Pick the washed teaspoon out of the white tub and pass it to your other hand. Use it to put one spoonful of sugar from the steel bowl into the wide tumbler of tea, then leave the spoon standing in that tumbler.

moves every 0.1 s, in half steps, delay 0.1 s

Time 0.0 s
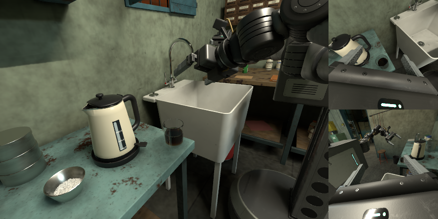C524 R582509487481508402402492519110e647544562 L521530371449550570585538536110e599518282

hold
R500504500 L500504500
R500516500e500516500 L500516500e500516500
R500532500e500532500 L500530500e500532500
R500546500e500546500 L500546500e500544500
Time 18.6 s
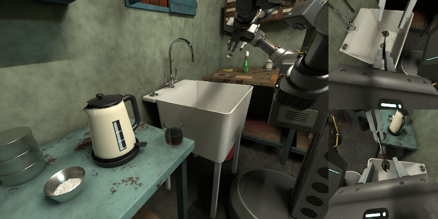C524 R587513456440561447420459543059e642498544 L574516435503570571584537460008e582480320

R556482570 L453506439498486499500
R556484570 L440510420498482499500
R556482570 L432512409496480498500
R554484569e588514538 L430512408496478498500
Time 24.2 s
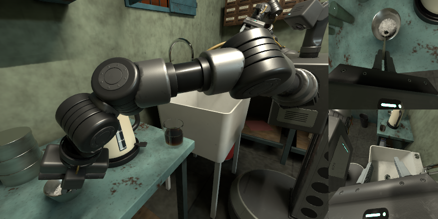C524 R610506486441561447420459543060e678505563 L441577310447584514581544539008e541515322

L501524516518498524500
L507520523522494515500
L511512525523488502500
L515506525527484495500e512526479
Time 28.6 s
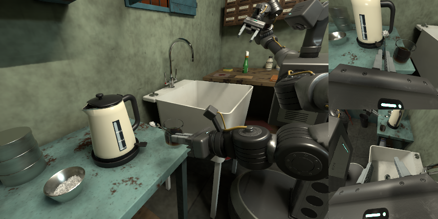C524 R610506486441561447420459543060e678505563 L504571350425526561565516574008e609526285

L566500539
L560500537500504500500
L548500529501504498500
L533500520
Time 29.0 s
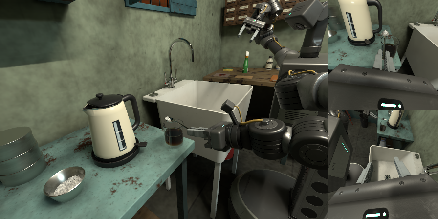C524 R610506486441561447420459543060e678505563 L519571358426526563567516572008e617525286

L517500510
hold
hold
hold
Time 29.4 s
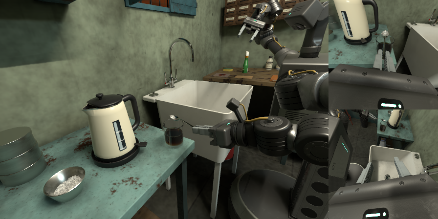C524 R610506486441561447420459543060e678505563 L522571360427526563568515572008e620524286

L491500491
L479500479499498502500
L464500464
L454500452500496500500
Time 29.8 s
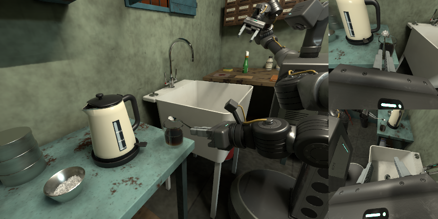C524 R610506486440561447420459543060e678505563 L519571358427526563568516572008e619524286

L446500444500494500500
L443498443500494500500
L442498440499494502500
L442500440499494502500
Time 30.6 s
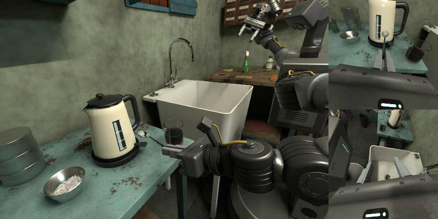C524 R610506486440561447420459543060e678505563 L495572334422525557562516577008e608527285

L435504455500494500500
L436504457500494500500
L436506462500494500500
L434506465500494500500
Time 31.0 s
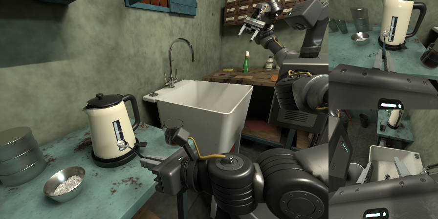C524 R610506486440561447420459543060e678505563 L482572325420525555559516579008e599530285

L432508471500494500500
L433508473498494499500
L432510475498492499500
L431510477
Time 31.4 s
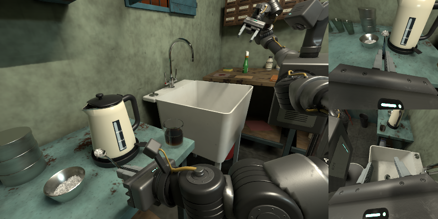C524 R610506486440561447420459543060e678505563 L468574319419526552557516581008e588534286

L431510482500494500500
L431510482500494500500
L432510480500494500500
L438510482500494500500
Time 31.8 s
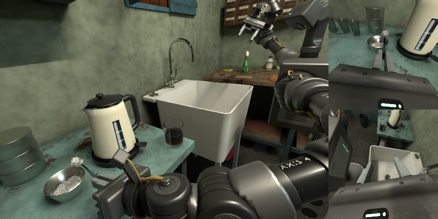C524 R610506486440561447420459543060e678505563 L454576315417526549554516583008e576538289

L449508485
L467504491498496499500
L485500495
L496498498
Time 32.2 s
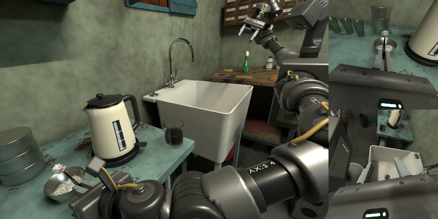C524 R610506486441561447420459543060e678505563 L445578312416527546551516584008e566542293

hold
hold
L499514497
L499526497498500499500
L499528497492500494500
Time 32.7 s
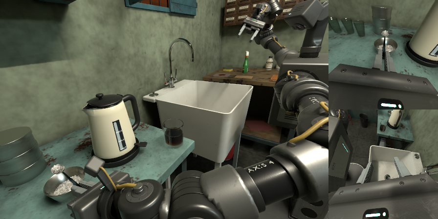C524 R610506486441561447420459543060e678505563 L445579312415527546551516584008e565543293

L500518496484500486500
L501506494475500482500
L503496495470502479500e492476507
L503492495469502477500
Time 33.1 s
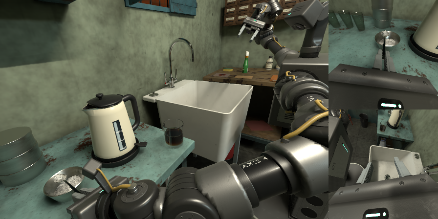C524 R610506486441561447420459543060e678505563 L444583311418538543553520583008e564541294

L503490495471502478500
L500490496470506479500
L496486498469508481500
L496486500470508484500
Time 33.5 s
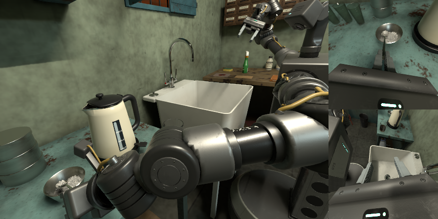C524 R610506486440561447420459543060e678505563 L444581310426558534558530576008e559536298

L498486499474508486500
L497484497475508486500
L496482498474510486500
L494484499472510485500
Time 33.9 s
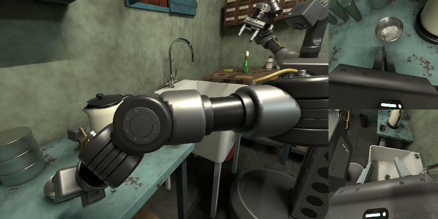C524 R610506486440561447420459543060e678505563 L444579309435572525566536566008e552528305

L493488501470512484500
L491496500468514488500
L488506501471516496500
L488514501478518505500
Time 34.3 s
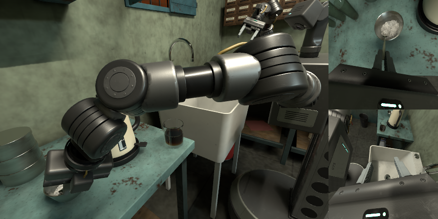C524 R610506486440561448420459543060e678505563 L442576309445583514576541551008e544517318

L489516499487518518500e518524466
L492518503496516527500
L494520513504510528500
L497518525510502522500
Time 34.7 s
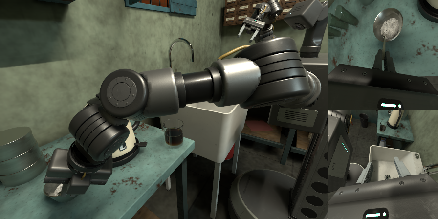C524 R610506486441561447420459543060e678505563 L440579309439578512576554537008e546521313

L503512532516494509500
L510506531520488496500
L518502528522484486500
L520500524525482483500
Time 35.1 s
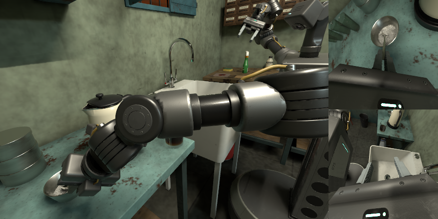C524 R610506486441561447420459543060e678505563 L440582315432571517570556544008e551528306

L517500516528480487500
L514500509531480490500
L513502506532482493500
L513500501532482493500
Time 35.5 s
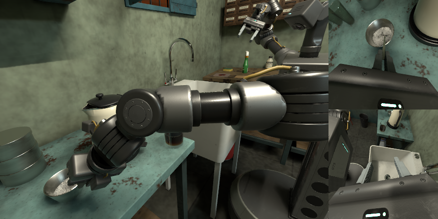C524 R610506486441561447420459543060e678505563 L444582319436574523567539563008e552529305

L510502502532484497500
L505504504530486503500
L501508507529490513500
L500512504527494519500
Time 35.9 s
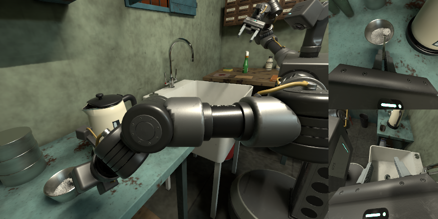C524 R610506486441561447420459543060e678505563 L446583319434569531560522577008e555535301

L500512500526498525500
L499510497525498527500
L495510496523498531500
L494508493521500532500
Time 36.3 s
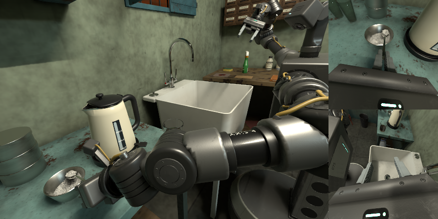C524 R610506486441561447420459543060e678505563 L445585320424551540554516582008e562538296

L497496488517500530500
L500484485515500525500
L505474485511500518500
L508474488508500512500
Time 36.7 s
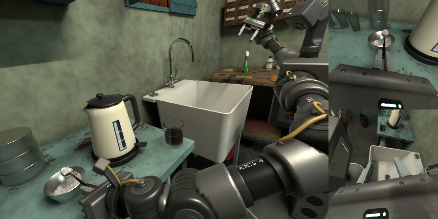C524 R610506486441561447420459543060e678505563 L445585317416529545551515585008e564543294

L506482492503500508500
hold
hold
hold
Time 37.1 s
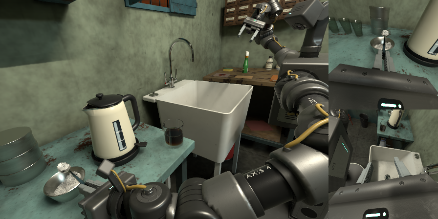C524 R610506486441561447420459543060e678505563 L446581316414522546550516585008e566543293

hold
L500498500
hold
L510496502
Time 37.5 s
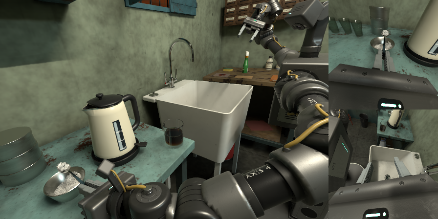C524 R610506486441561447420459543060e678505563 L446581316414522546550516585008e566543293

L523494506501502498500
L544488509501504498500
L560484512500506500500
L570480515500506500500e561474478
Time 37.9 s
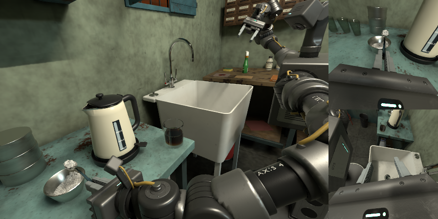C524 R610506486441561447420459543060e678505563 L452580317415523547551515584008e569541291

L572480516500506500500
L572482516498506499500
L574484516498506499500
L574484521501508498500
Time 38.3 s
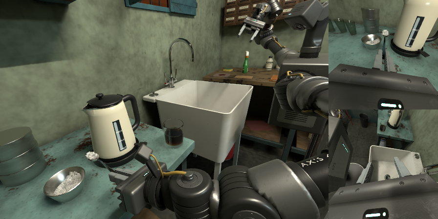C524 R610506486441561447420459543060e678505563 L466576320417524550554516582008e582535287

L572484525501508498500
L571486528
L569488532498506499500
L566490537500506500500
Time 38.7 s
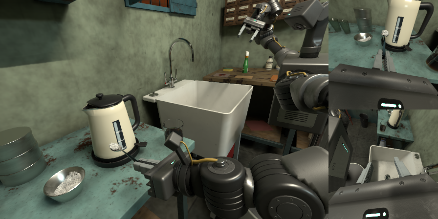C524 R610506486441561447420459543060e678505563 L481573325419524553557516580008e594528286

L563492540501508498500
L562494542501506498500
L562496546498506499500e544486500
L561498550500506500500
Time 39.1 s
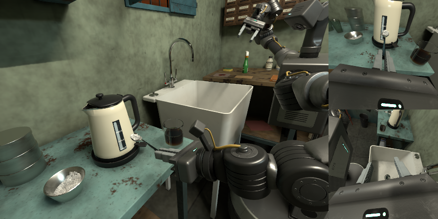C524 R610506486441561447420459543060e678505563 L494572334421525556561515578008e603523286

L558498551500508500500
L553500551
L553500553500506500500
L554500556501506498500
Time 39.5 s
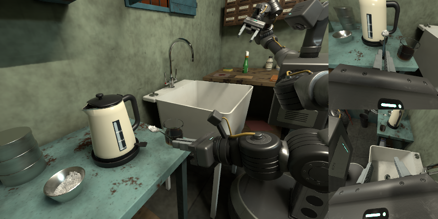C524 R610506486441561447420459543060e678505563 L506572344424525559564516576008e610521286

L553500553499506497500
L552502555498506499500
L549502551500506500500
L541500541
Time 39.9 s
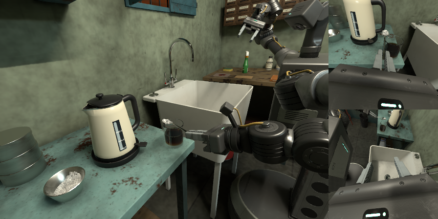C524 R610506486441561447420459543060e678505563 L517572355426526562567516573008e615519287

L530500529500504500500
L517500516
hold
hold
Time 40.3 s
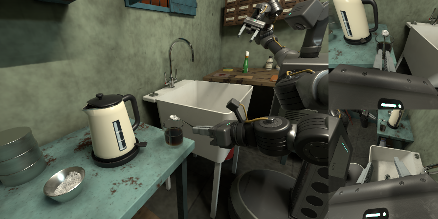C524 R610506486441561447420459543060e678505563 L522572361427526563568516572008e617519287

hold
hold
L499498502497500497500
L499496502493500492500
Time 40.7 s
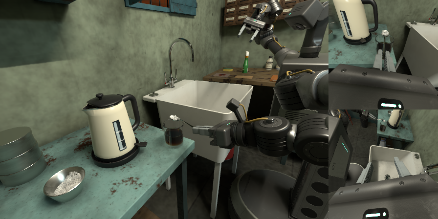C524 R610506486441561447420459543060e678505563 L522572361428527564568515571008e617519287

L499494502488500488500e497456516
L500492500483500484500e497442525
L500490500480500477500e489420539
L500488500476500476500e483406552
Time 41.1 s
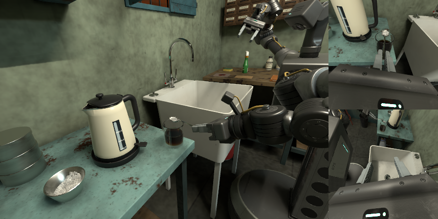C524 R610506486440561447420459543060e678505563 L522571361431540560570515570008e616511291

L499488502474500475500e482412553
L499488502476500476500e482424553
L496486505477500474500e479444541
L492484507476500476500e476458533
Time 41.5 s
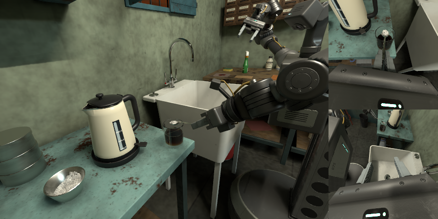C524 R610506486440561447420459543060e678505563 L522568361440561551573514567008e612493301

L490482508476498476500e469462534
L489482510476500476500e462460540
L489480510474500475500e454460543
L489482510474500475500e451464544
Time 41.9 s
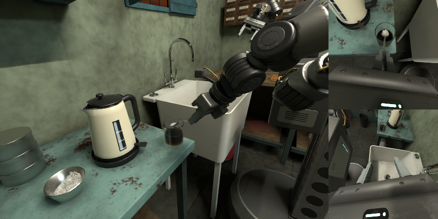C524 R610506486440561447420459543060e678505563 L520565363453579539575513565008e606484309

L488486512476500476500e445466547
L487490514477500474500e437470550
L484496515476500476500e433476550
L484502517480500477500e432484548
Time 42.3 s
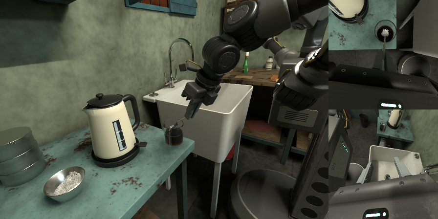C524 R610506486440561447420459543060e678505563 L517562365469592524577510563008e595477318

L485508513484500482500e440490540
L489510510486500487500e451494530
L492516507492500494500e463504514
L495522506495500496500e469514501
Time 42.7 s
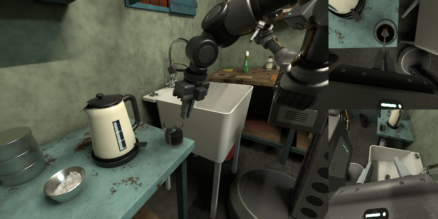C524 R610506486441561447420459543060e678505563 L514564368480597513578508562008e582474327

L496526505e472520489
L497526503e475520486
L497522503e479520484
L497518501e483520485
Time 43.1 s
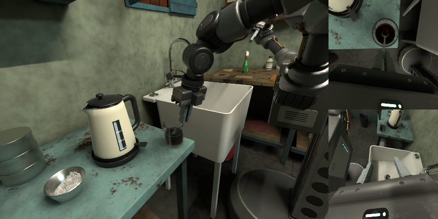C524 R610506486441561447420459543060e678505563 L513569369481598512578508562008e576478326

L499510502e489512491
hold
L502500501
hold
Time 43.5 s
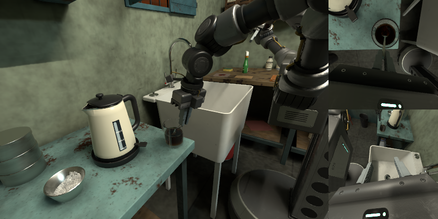C524 R610506486441561447420459543060e678505563 L513571369481597512578508562008e574480324

hold
L500500500500500500518
hold
hold
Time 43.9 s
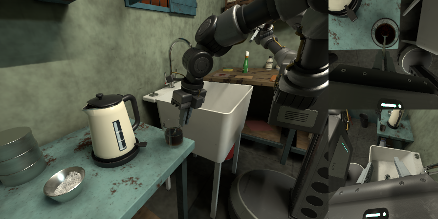C524 R610506486441561447420459543060e678505563 L513571369481597512578508562013e574480324

hold
L500498500
L501486498e504504491
L504472495e508510482
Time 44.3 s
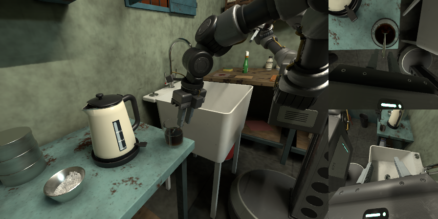C524 R610506486441561447420459543060e678505563 L513570369481598512578508562026e574480324

L510458493e515510476
L512448492502500501540e522508477
L517442488505500504540e528518462
L522442481507500508540e531536446
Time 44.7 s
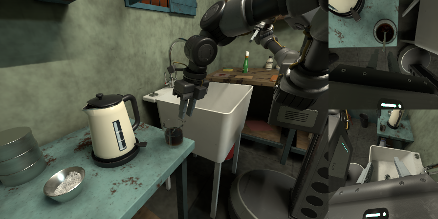C524 R610506486441561447420459543060e678505563 L515561368480597513578508562031e577482320

L530444472513500515540e545554426
L539446463518500519527e569564417
L543448460521500521500e584564424
L541452464519500520500
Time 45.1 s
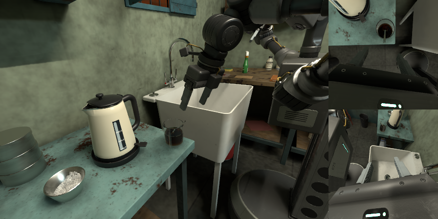C524 R610506486441561447420459543060e678505563 L522550362470593523577510563080e587492305

L530464474515500516500
L519478482510500511500
L509490491
hold
